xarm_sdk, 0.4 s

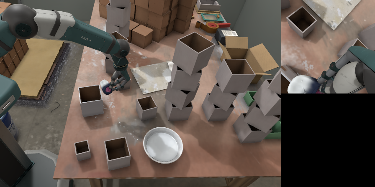R 416 458 960, -42 -42 -81, 57 57 -59, 0, tips 12 36 124, 23 45 124, 5 49 126. Base. Camera 780 -154 1709, -23 63 -74, 91 42 8
arm.set_servo_cartesian([416.1, 458.2, 959.6, -143.7, -0.1, 134.9])
arm.set_gripper_position(0)
arm.move_thumb(11.9, 36.1, 124.2)
arm.move_index(23.3, 45.3, 124.0)
arm.move_middle(4.6, 49.2, 126.4)
base.move(0.0, 0.0, 0.0)

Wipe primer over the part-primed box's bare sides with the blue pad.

arm.set_servo_cartesian([416.1, 456.7, 961.4, -143.0, 0.1, 135.3])
arm.move_thumb(16.6, 53.1, 118.4)
arm.move_index(19.7, 37.5, 120.8)
arm.move_middle(4.3, 41.9, 122.3)
